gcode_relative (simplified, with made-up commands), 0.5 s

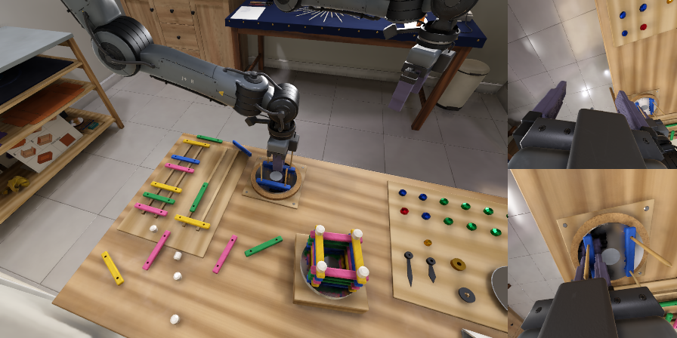R 417 10 37, 0 0 -100, 46 -89 0, 13. L 594 270 220, 0 0 -100, 0 -100 0, 94. Base. Camera 705 -351 556, -48 44 -76, 70 71 -3

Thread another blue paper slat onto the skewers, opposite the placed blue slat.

T1 G91 G1 X-0.1 Y0.4 Z-1.3 A0.0 B0.0 C0.0 S23.2
